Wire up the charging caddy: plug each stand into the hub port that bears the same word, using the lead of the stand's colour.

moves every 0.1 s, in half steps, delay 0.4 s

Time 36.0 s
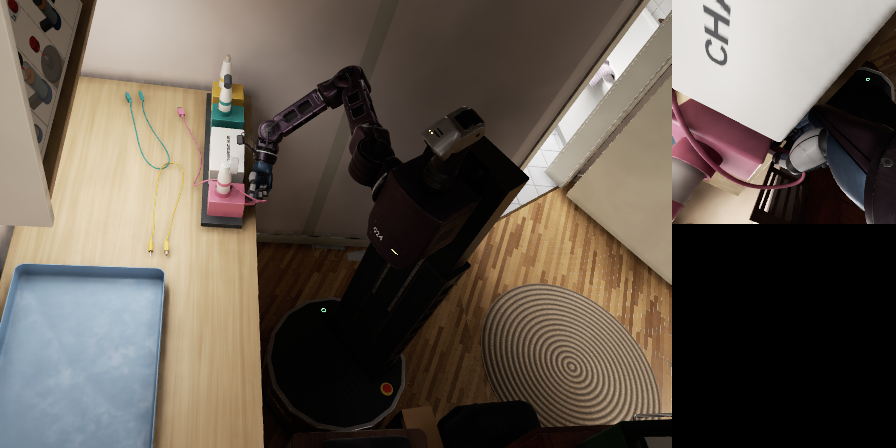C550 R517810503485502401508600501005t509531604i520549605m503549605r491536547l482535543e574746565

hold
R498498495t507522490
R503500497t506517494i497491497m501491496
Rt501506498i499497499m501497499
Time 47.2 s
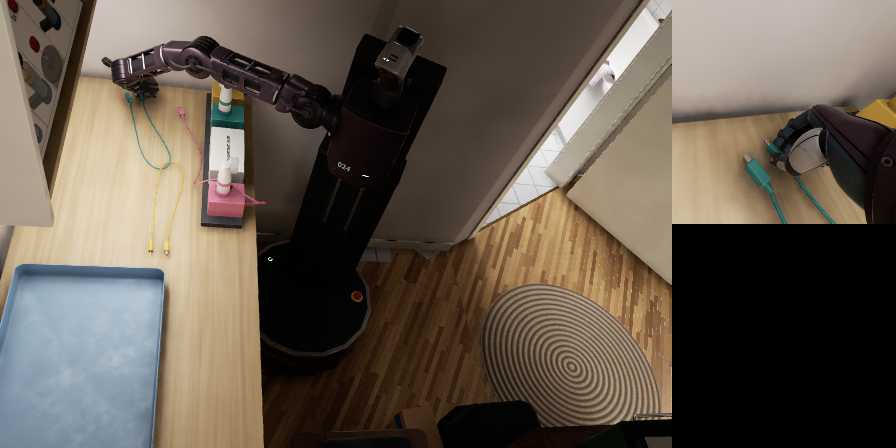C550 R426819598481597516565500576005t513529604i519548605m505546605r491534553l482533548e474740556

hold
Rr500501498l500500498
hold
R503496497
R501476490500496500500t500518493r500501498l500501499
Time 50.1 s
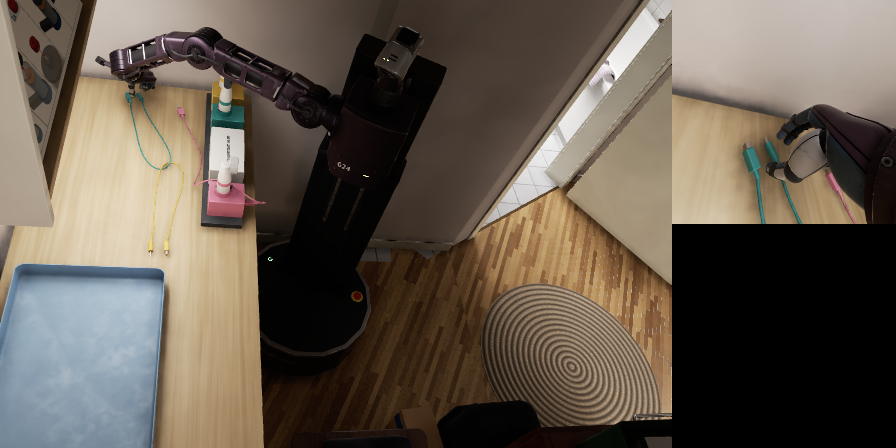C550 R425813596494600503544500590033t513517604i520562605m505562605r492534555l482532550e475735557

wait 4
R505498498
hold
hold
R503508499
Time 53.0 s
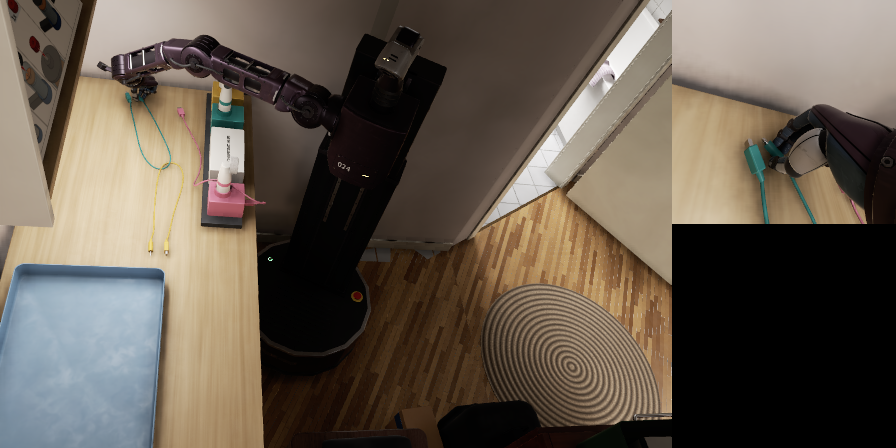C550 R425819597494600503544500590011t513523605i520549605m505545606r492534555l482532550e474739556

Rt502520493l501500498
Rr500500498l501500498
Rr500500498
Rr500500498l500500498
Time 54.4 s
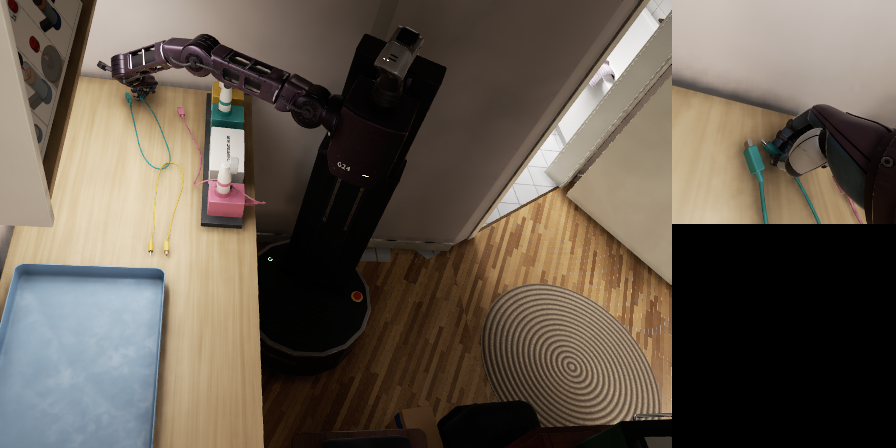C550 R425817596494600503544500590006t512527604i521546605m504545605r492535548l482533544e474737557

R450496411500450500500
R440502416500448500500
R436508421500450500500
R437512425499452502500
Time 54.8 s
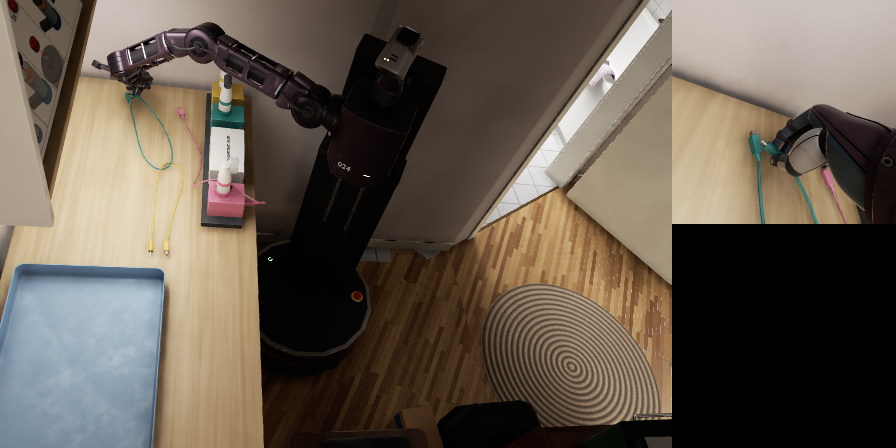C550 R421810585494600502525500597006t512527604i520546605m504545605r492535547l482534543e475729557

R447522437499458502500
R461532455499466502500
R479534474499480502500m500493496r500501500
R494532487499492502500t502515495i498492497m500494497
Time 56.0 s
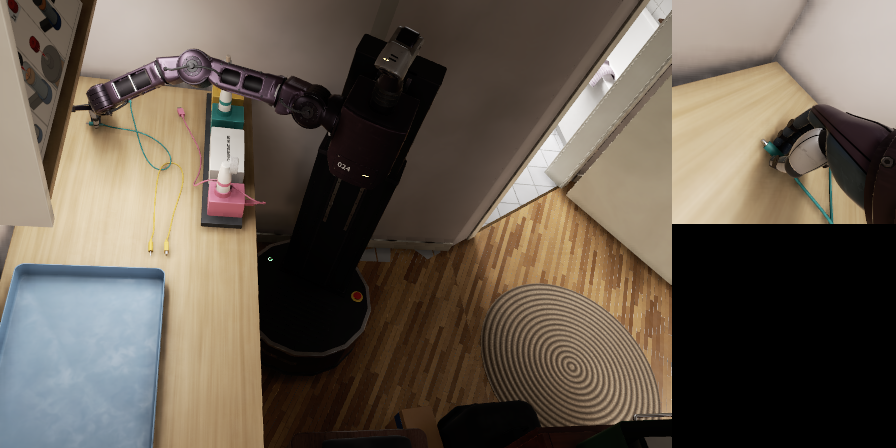C550 R401819561494600499472500596014t512523605i519551605m505549605r491535547l482535543e472745550

Rr500501503
Rt500501500r500501503l501500503
Rr500500503
R503496499t500498500i500502500m501502501l500500501
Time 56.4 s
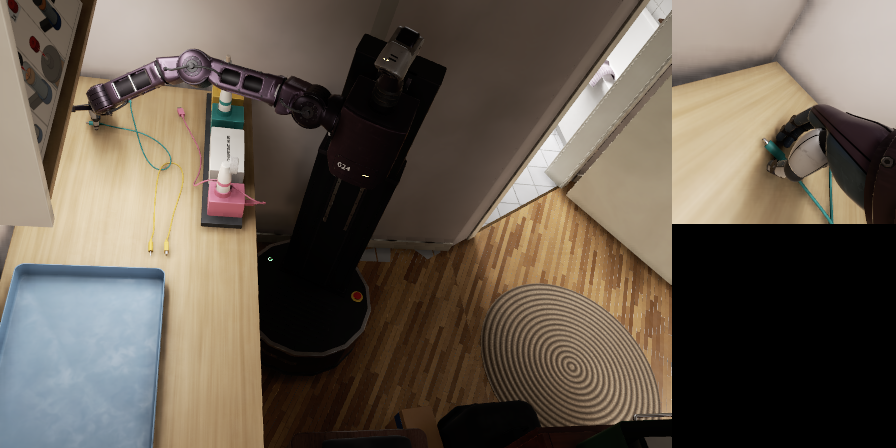C550 R401819561494600499472500596027t513519605i520559605m505558605r492534551l482533548e472745550

R503488499t500498500
R503478499r500500501
R503470499m500501500
R503464499
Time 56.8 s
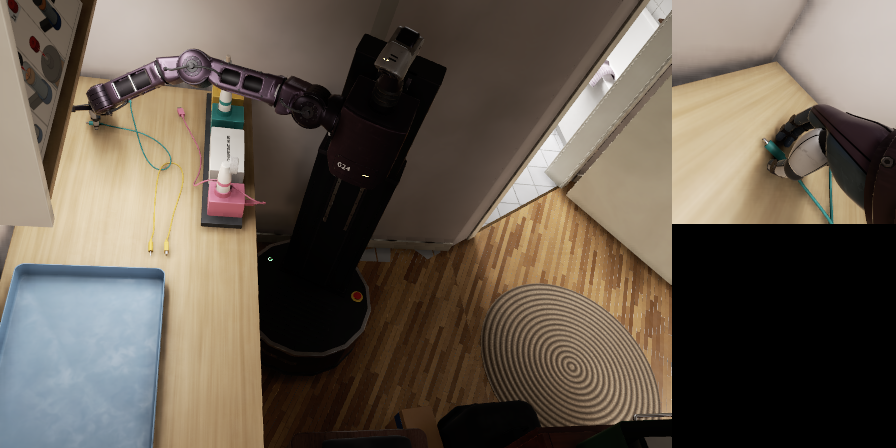C550 R401818561494600499472500596028t513519605i520560605m505559605r492534555l482533550e472745550

R503464499
R504468499
R503480499
R503492499
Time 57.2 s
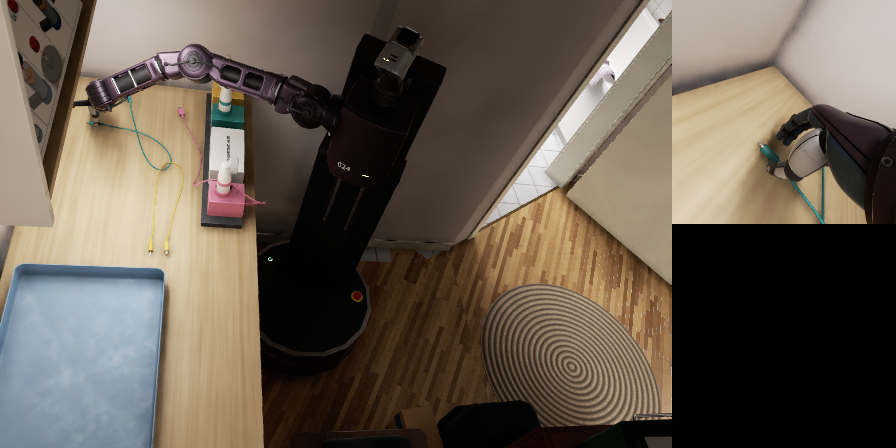C550 R401813561494600499472499596030t512518605i520561605m505561606r492534555l482533550e472740551

hold
hold
hold
R516496520500518506500t500497500i500503500m500502500
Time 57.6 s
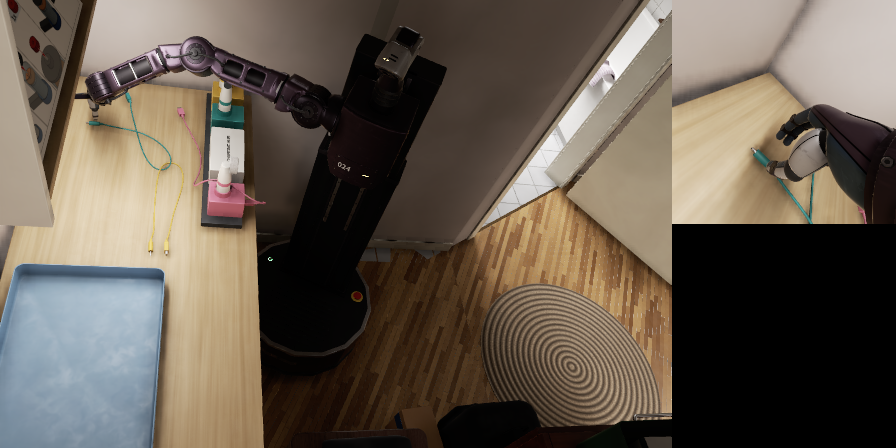C550 R401809561494600499472500596030t512518605i520561605m505561606r492534555l482533550e473737552

R530494542502536513500
R534494554503546516500t500498500
R536494555503548516500
R536494555502548518500
R535494552502548518500
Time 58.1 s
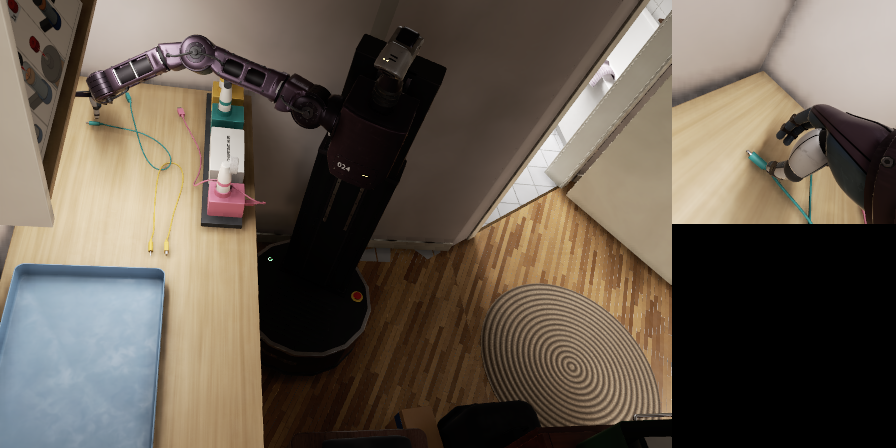C550 R404808566489599500485498599034t512516605i520563605m505562606r492534555l482533550e473734553

R534494554503550516500e505502510
R535496552503548516500
R535502552503548516500
R532508549503546516500
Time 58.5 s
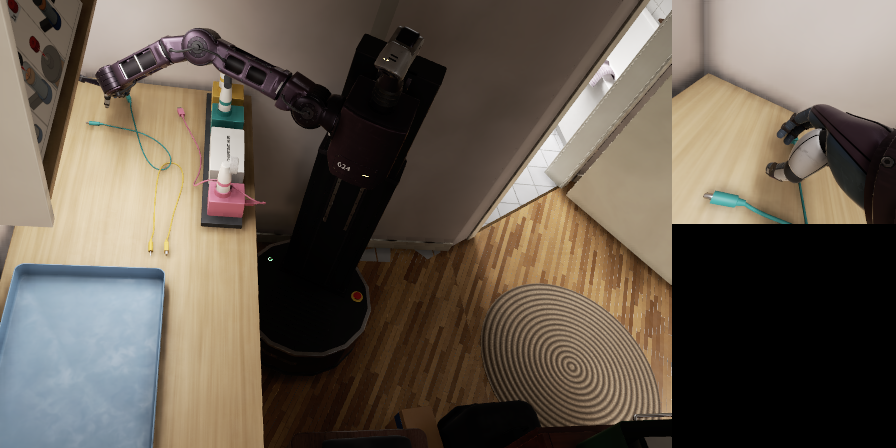C550 R410807578477597507521498598035t512516605i520563605m505563606r492534555l482533550e474730555

R521520531504540514500
R511526510503530510500
R504520499502518505500
R503510499501508503500
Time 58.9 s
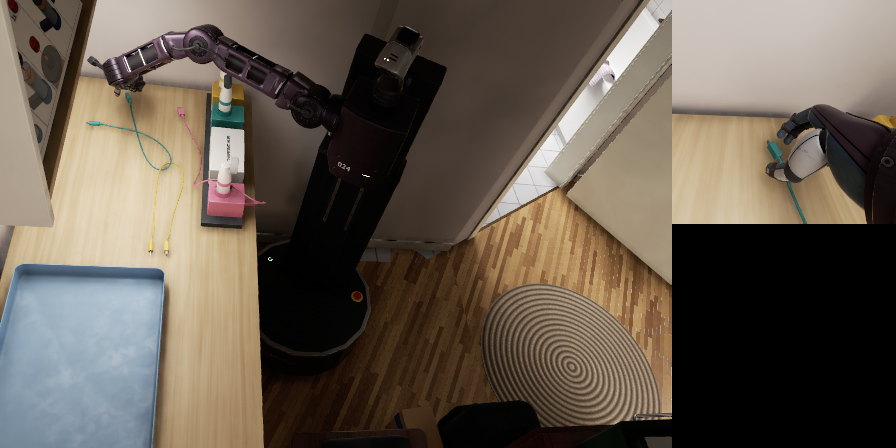C550 R417808590469593519554501584035t512516605i520563605m505563606r492534555l482533550e475731557

hold
hold
hold
R501510498500498500500t500504500i500498500m500498500
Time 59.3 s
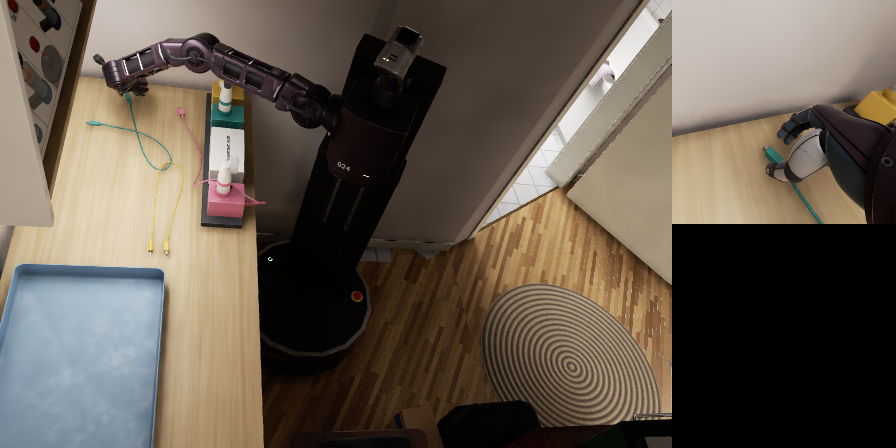C550 R418812592468592525567503575035t512516605i520563605m505563606r492534556l482533550e474737555

R501522496t501511498i499495499m500495498r500500499l500500499
R503528497500498500500t500505499i499498500m500497499r500500499l501500500
R503524499t500499500i500499500m500499500r500500501l501500500
R503512499m500501501r500500501l500500501
hold
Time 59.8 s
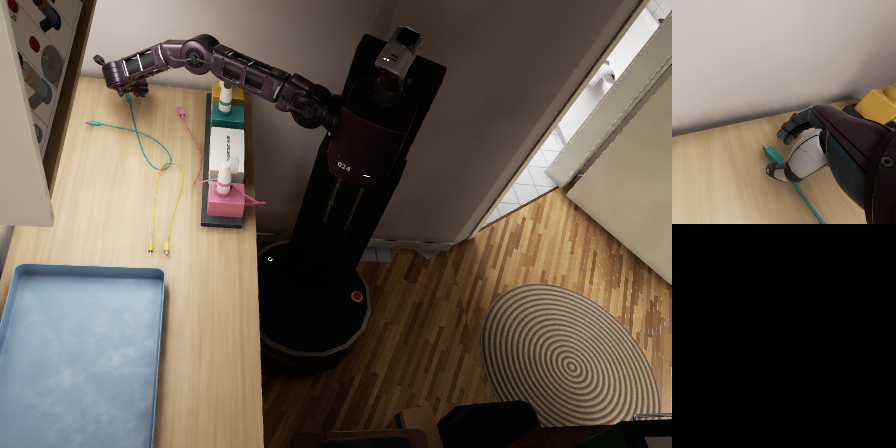C550 R418814592468592524566503575032t512518605i520562605m505562606r492534555l482533550e473739555

R503498497
Rt500504500i500496500m500495500
hold
Rt500504500i500495500m500495500
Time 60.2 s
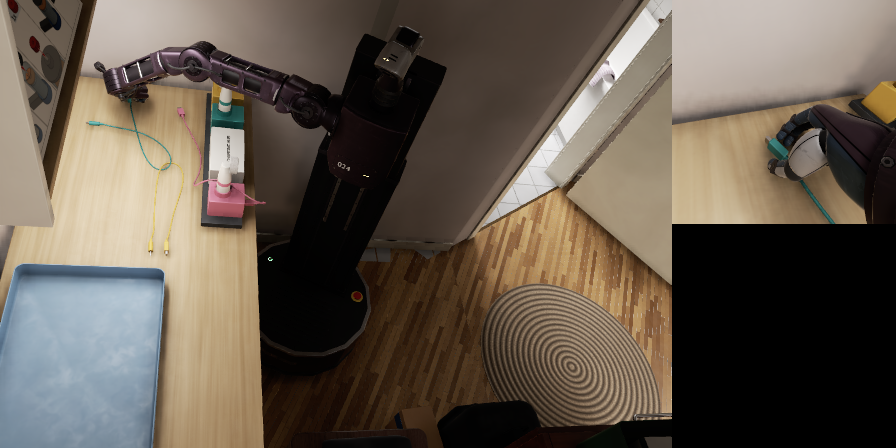C550 R418818592468592524565503576028t513519604i520561605m505560605r492534556l482533550e473742554

Rt500504500i500495500m500495500
Ri500495500m500495500
Rt500503500i500495500m500495500
Rt500503500i500495500m500495500
Rt500504500i500495500m500495500
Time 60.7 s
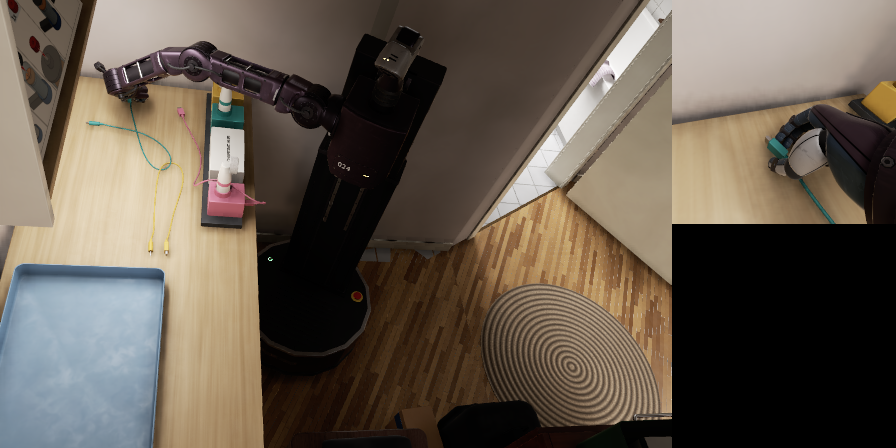C550 R418818592468592524565503576019t513523604i520556605m505555605r492534556l482533550e473742554

Rt500502500i500494500m500495500
Rt500501500i500499500m500498500
Rt501509497i499496498m499497498r500500499l500500499
Rt502517494i498493497m499494496r500500497l500500498
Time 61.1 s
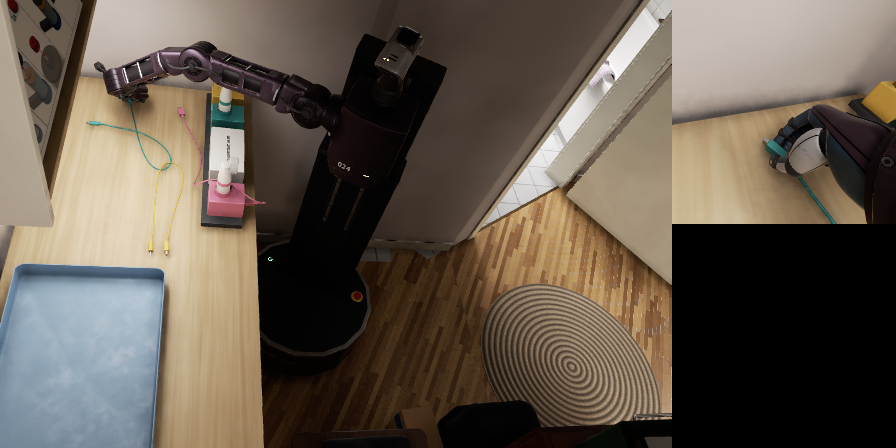C550 R418818592468592524565503576010t513526604i520550606m505548605r492534556l482533550e473742554

Rt502522492i498490496m499491495l501500498
Rt502520492l501500498
Ri498489496m500490495r500500498l501500498
Rr500500498
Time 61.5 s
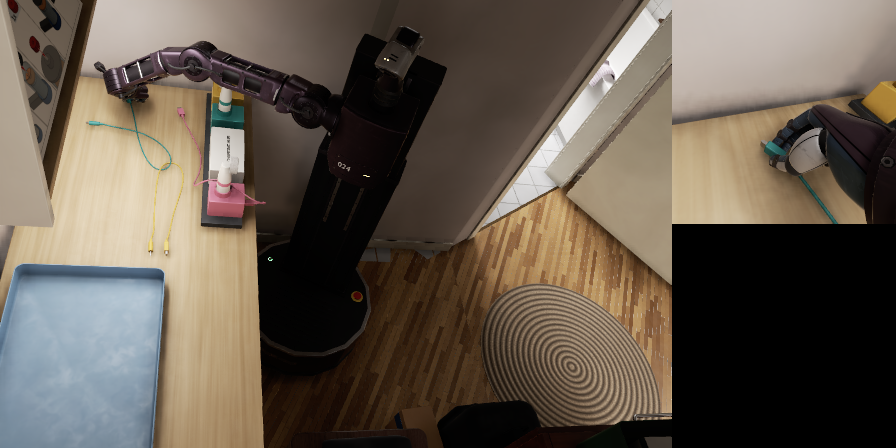C550 R418818592468592524565503576008t513527604i520548605m505547605r492534555l482533550e473742554

Rr500500498l500500498
hold
Rr500500498l500500498
hold
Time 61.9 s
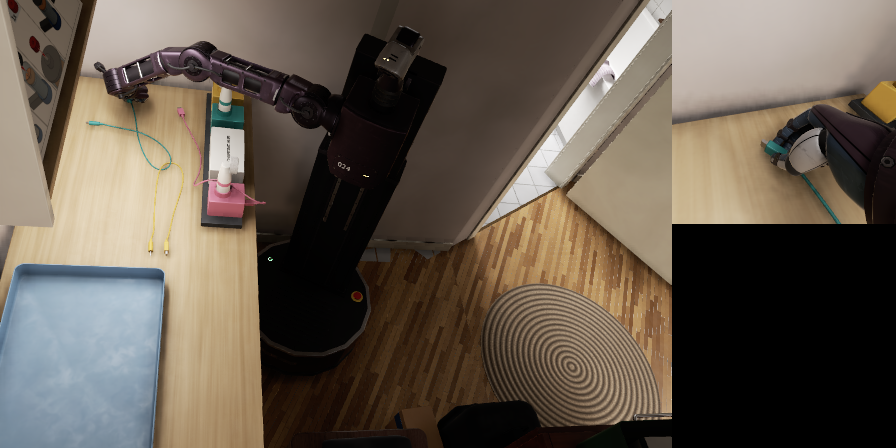C550 R418818592468592524565503576006t513529604i521548605m506547605r492534552l483533547e473742554

hold
R522478493499500502500m497489494r500501498l500501498
R543458487499504502500
R570456480497508501500
R592470472496510501500
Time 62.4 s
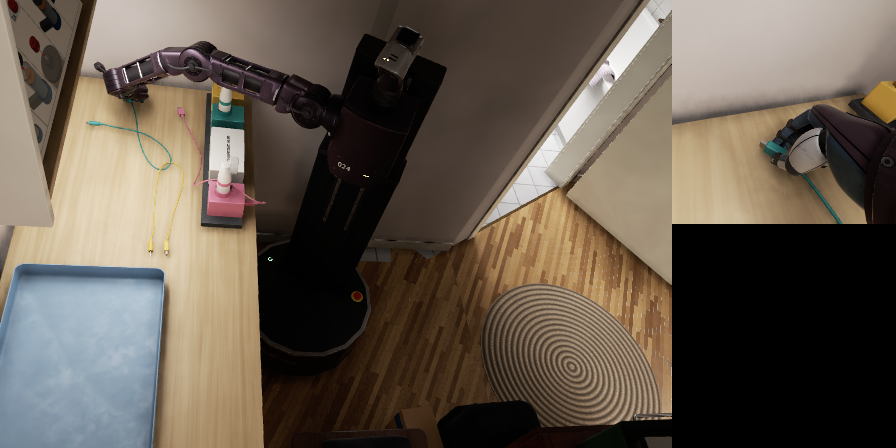C550 R418818592468592524565503576006t513529604i521547605m507547605r492534550l482533545e473742554

R601480465493508502500t504519493r499501499l500501500
R598484455490506503500e531428515
R580480441484494509500
R557472427476480513500
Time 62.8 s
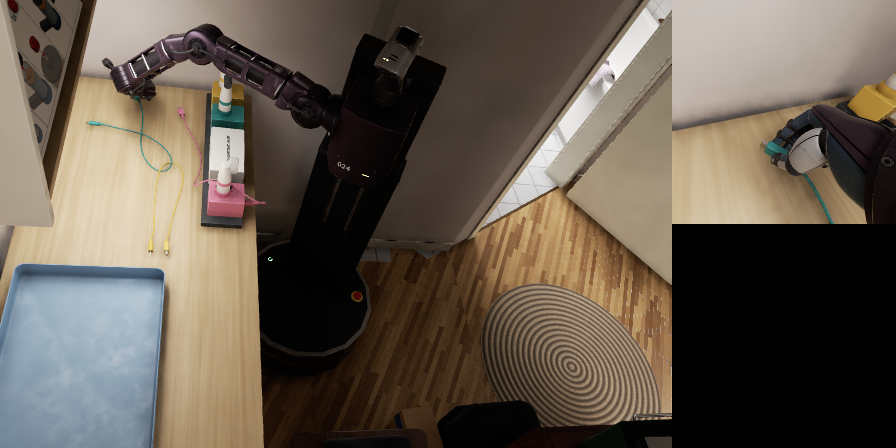C550 R428811589467591524568505573006t512529604i521548605m503547605r492535548l482534543e477723558

R525466422473468516500
R496466420471462516500
R485468421471458516500
R486470419471458516500
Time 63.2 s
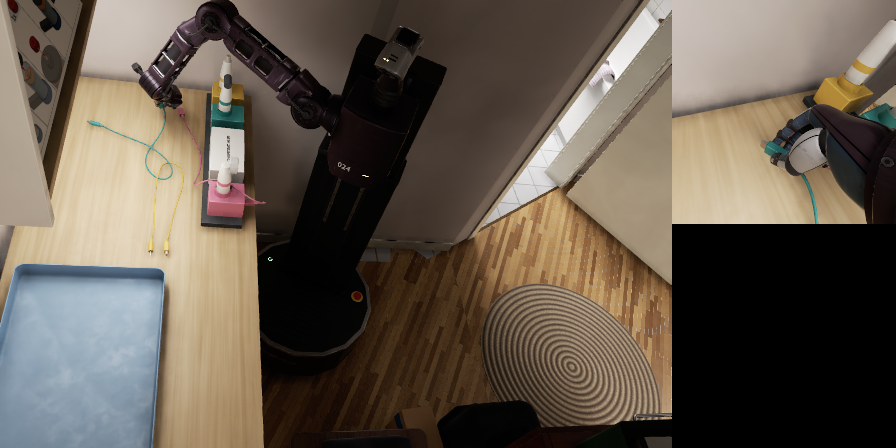C550 R447807578462591515566515573006t513528604i521548605m503546605r491535547l482535543e484706560

R495470416471458516500
R501472411469458515500e530488529
R505474411469458515500
R510476410470458513500
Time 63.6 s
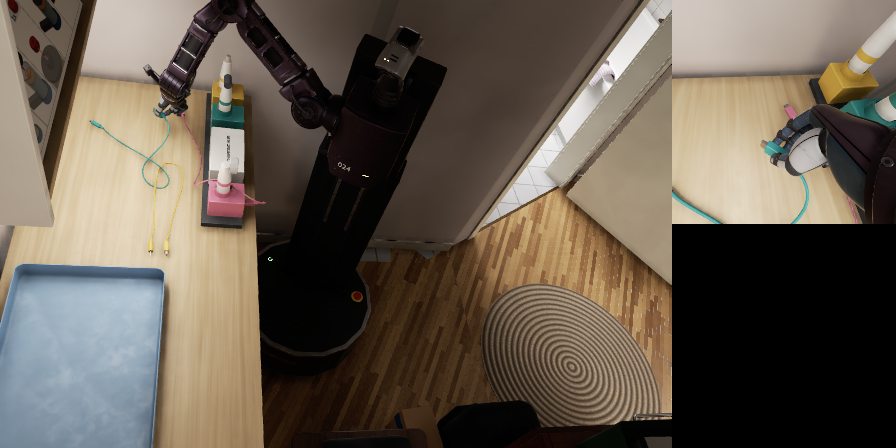C550 R445800558451585480536541584006t513528604i521548605m503546605r491535547l482535543e491698563

R514476410470458513500
R515478412471460511500
R516482423474466508500t502520492i497489495m501490495r500501500
R514486435479472505500
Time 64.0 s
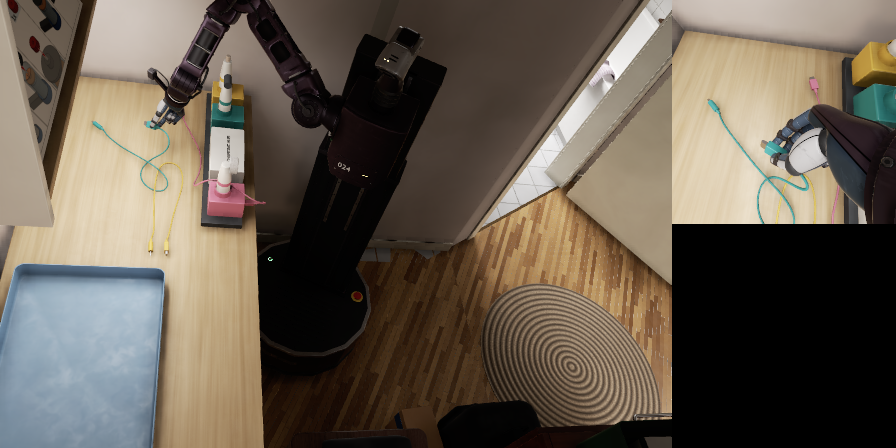C550 R446794541453574451509559580006t513528604i521548605m503546605r491535547l482535543e497696569

R510494463489484502500
R505498487496494501500
hold
hold
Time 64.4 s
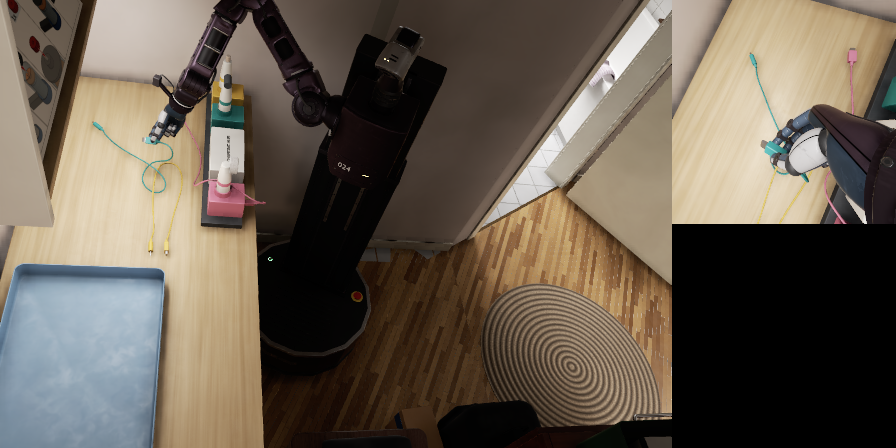C550 R449789523465558426484574566006t512528604i520547605m504546605r491536547l482535543e499698573

hold
hold
R501502498
hold
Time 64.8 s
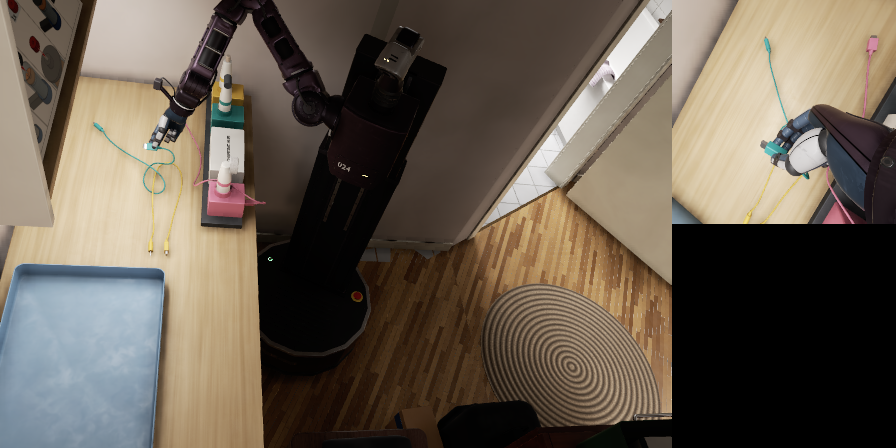C550 R450789520469555423480576562006t512528604i520547605m505546605r491536547l482535543e498699574

hold
hold
B503503495
B511513481
R503498497 B521524463
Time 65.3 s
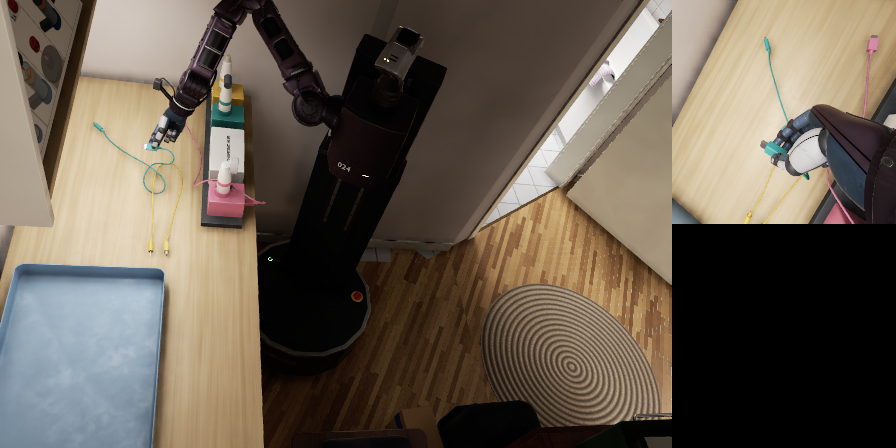C550 R450789520469555423480576562006t512528604i520547605m505546605r491536547l482535543e498699574

R507496492 B528532451
B529534449
B525529456
B515518473
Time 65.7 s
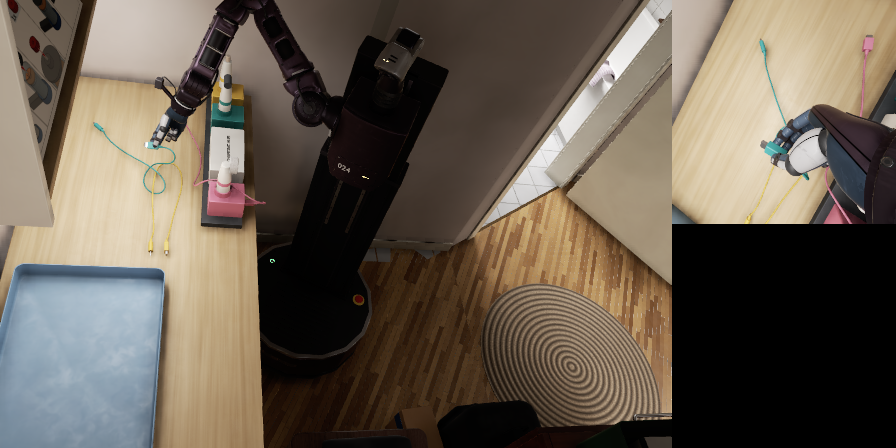C550 R454789523463555425485576563006t512528604i520547605m505546605r491536547l482535543e504699573

B507509486
B507513482
B514525466
B521536451
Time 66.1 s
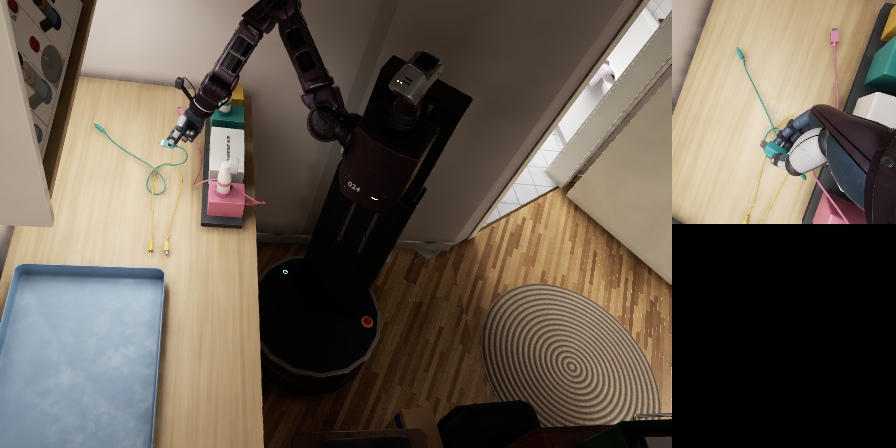C550 R461789524455556430492576565006t512528604i520547605m505546605r491536547l482535543e517699569

B523538448
B520533456
B513522471
B506511485
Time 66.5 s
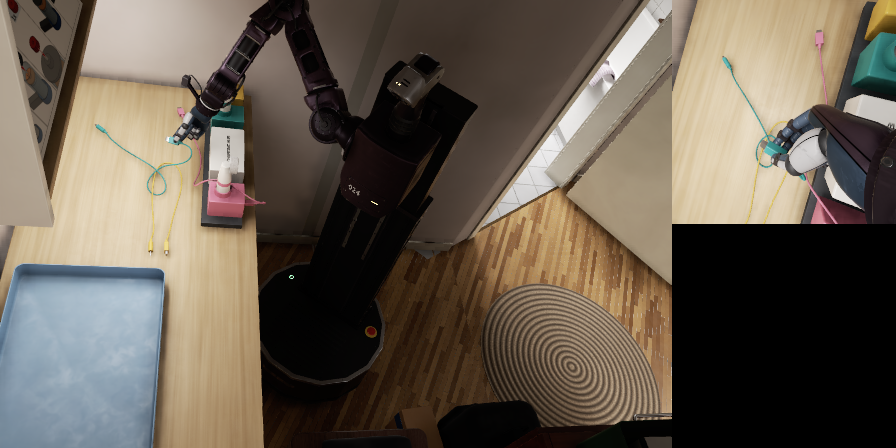C550 R467789530449555434498576565006t512528604i520547605m505546605r491536547l482535543e529699568

B505513483
B509526468
B513538454
B515543449
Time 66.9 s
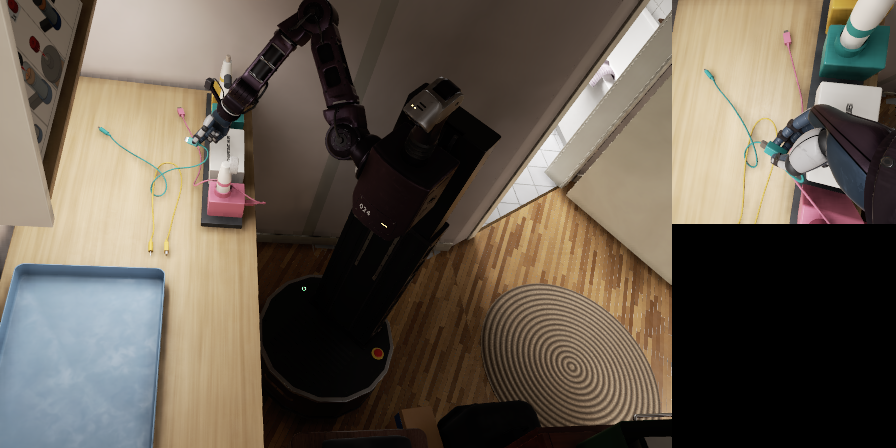C550 R476789530443556439504576565006t512528604i520547605m505546605r491536547l482535543e540699563

B514538454
B510526468
hold
hold
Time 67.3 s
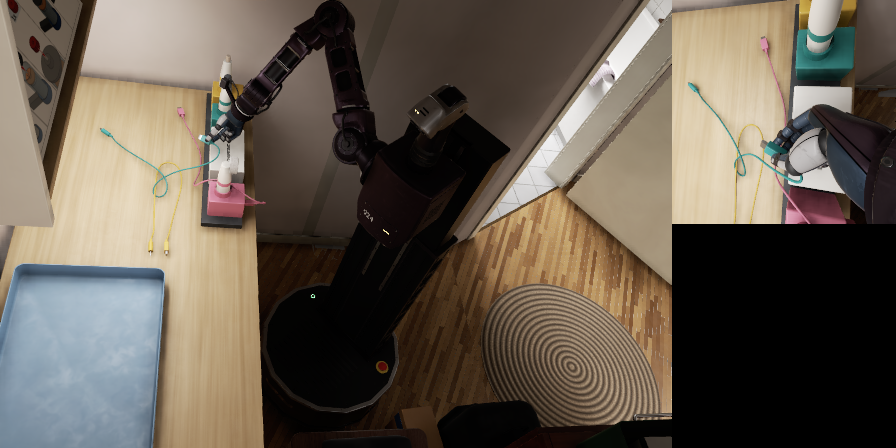C550 R489788534436555447512576564006t512528604i520547605m505546605r491536547l482535543e557699559

hold
hold
hold
hold
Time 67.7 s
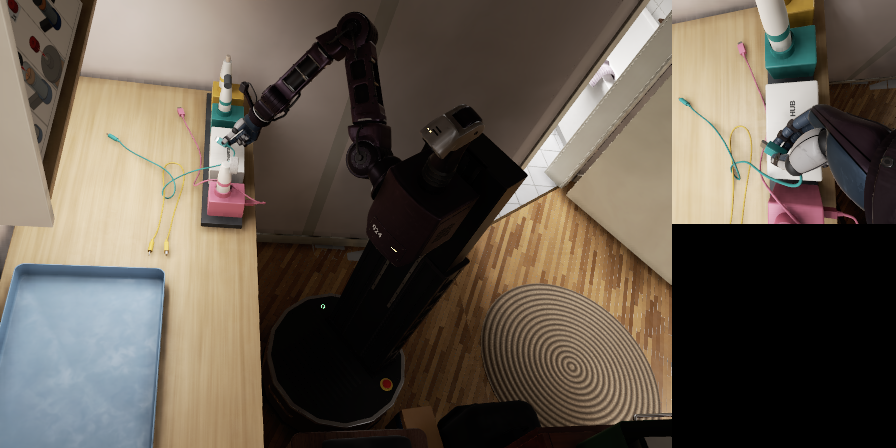C550 R494789535433555450516576563006t512528604i520547605m505546605r491536547l482535543e564699555

hold
hold
hold
hold
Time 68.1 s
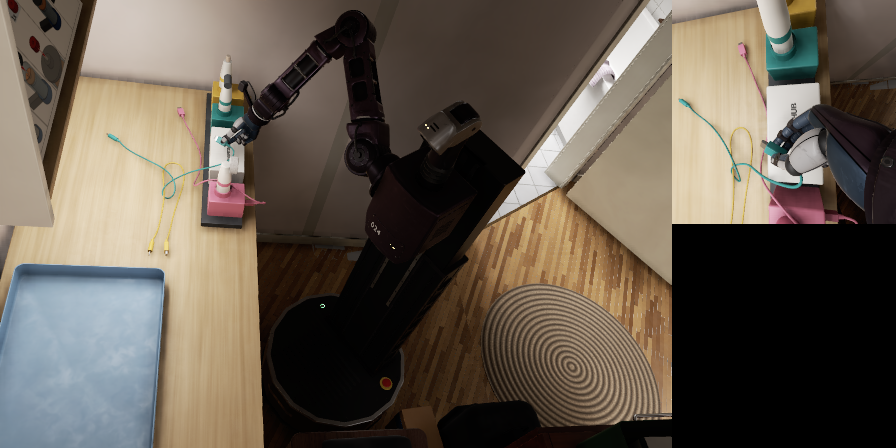C550 R495789534433555450516576563006t512528604i520547605m505546605r491536547l482535543e564699556

R517500500487486506500
R534502505476472513500
R541500510471466516500e456454451
R545500509472466514500e443472457
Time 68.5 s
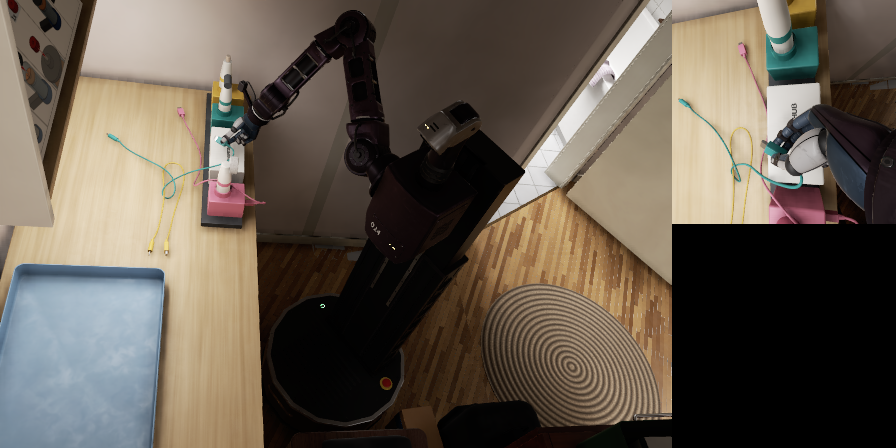C550 R495789534434554448514577563006t512528604i520547605m505546605r491536547l482535543e564699556

R556502504470466509500e461500484
R566504504467468503500e482520509
R580512500471478498500e493526519
R581526492475486493500
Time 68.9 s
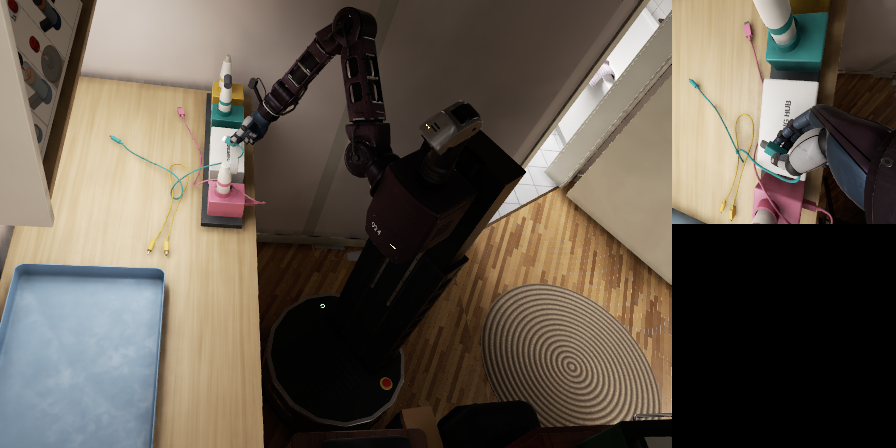C550 R503789536443538427495587549006t512528604i520547605m505546605r491536547l482535543e558692548

R562550481472486490500
R536572474467482491500
R513578475469482491500
R498570476477484492500
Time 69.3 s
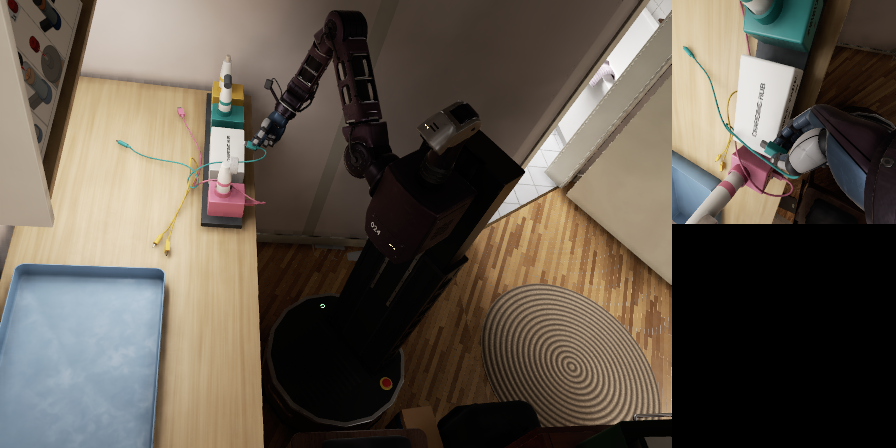C550 R519791536456520412489596528006t512528604i520547605m505546605r491536547l482535543e556697551

R492552480485488495500
R492532487492492499500
R494518492496496499500
R498508495
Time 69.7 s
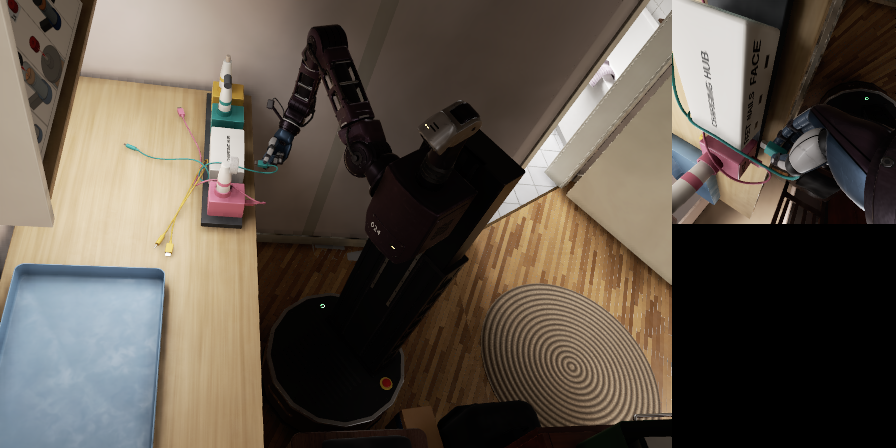C550 R524807531470501405494600503006t512528604i520547605m505546605r491536547l482535543e546716557

R499502497
hold
hold
hold
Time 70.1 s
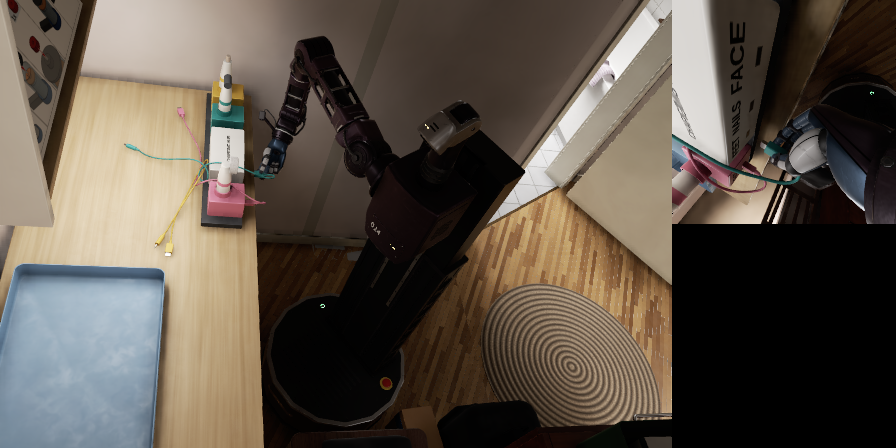C550 R523811530472499404495600500006t512528604i520547605m505546605r491536547l482535543e543723557

Rt504520492i498490496m500489493
hold
hold
Rt502520492i498491496m497491495
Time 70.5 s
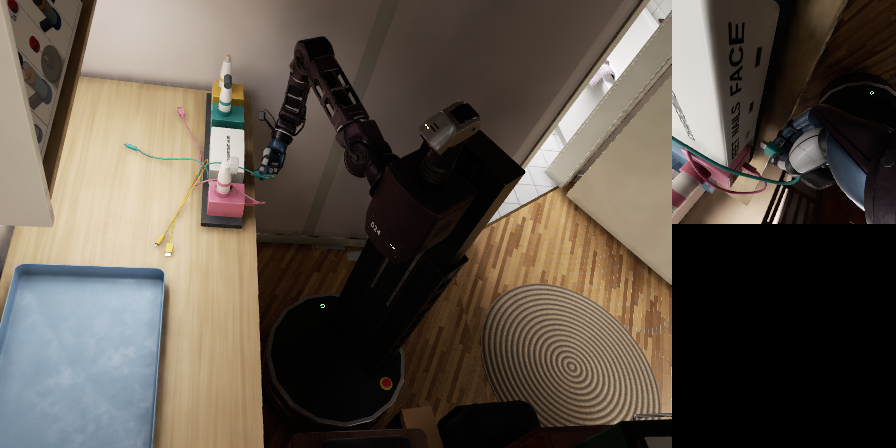C550 R523811530472499404495600500006t512528604i520547605m505546605r491536547l482535543e543723557

hold
hold
hold
hold
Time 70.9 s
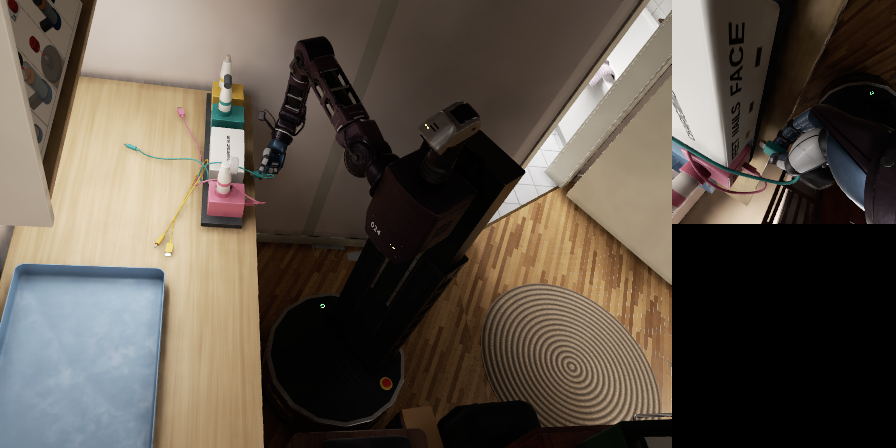C550 R523811530472499404495600500006t514528604i520547605m508546605r491536547l482535543e543723557

R494500498501498504500
R488502498500498506500
R486502497500500506500
R485500499500500506500
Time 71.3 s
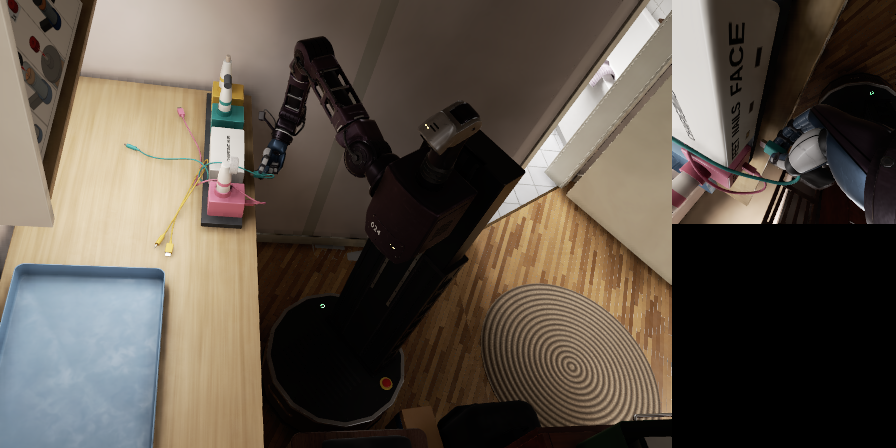C550 R523811530472499404495600500006t513529604i520548605m507546605r491536547l482535543e543723557

R486500497
R489500496m498489495
R491500497
hold
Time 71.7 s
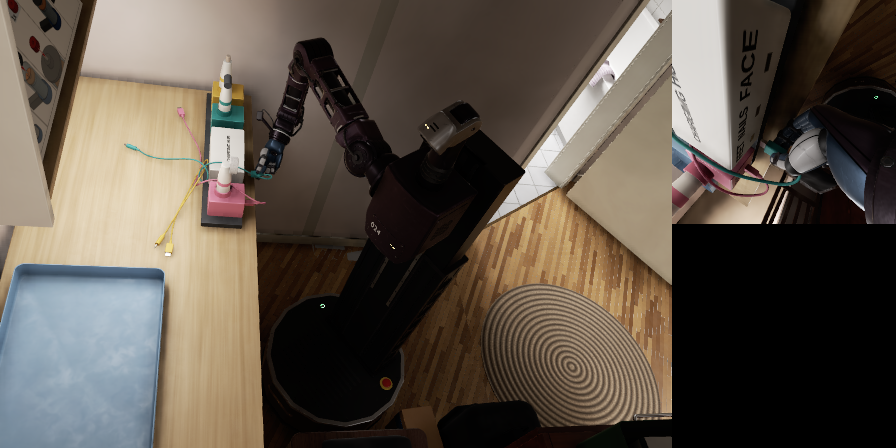C550 R520811530473497404490600500006t513529604i520548605m507546605r491536547l482535543e542724557

R497498497
R496498494
hold
R498498499
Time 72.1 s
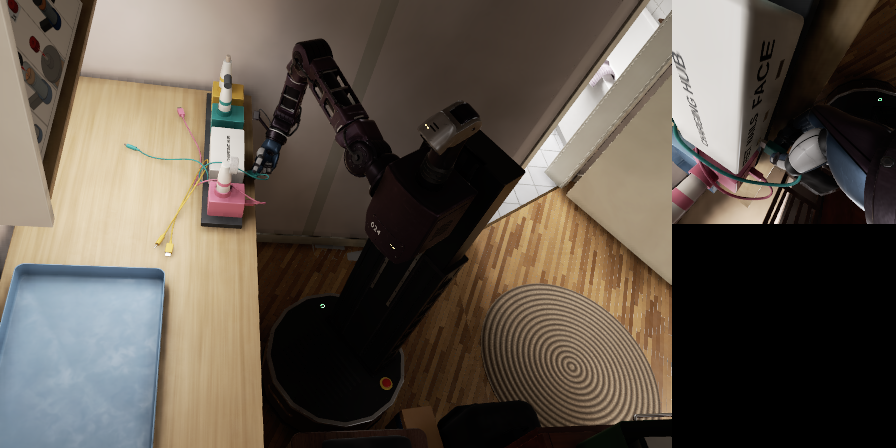C550 R518811530473497404490599500006t513528604i520548605m507546605r491536547l482535543e542725557

R497498501
R497498501
R498500499
R499502497
